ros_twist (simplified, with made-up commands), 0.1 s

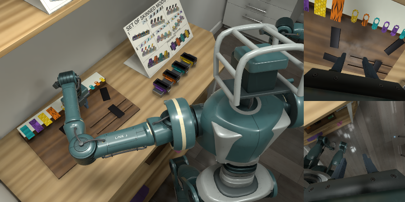R 302 -262 1004, 0 0 -100, 49 -87 0, 50. L 314 579 906, 1 0 -100, 63 -78 1, 50. Base. Camera -421 374 1876, 59 -9 -80, -20 -98 -3

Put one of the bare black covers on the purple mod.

right_twist: {linear: {x: 0.000, y: 0.000, z: 0.000}, angular: {x: 0.00, y: 0.00, z: 0.00}}
right_gripper: {position: 0.050}
left_twist: {linear: {x: -0.092, y: 0.213, z: -0.031}, angular: {x: 0.04, y: -0.01, z: -0.10}}
left_gripper: {position: 0.050}
cmd_vel: {linear: {x: 0.000, y: 0.000}, angular: {z: 0.00}}
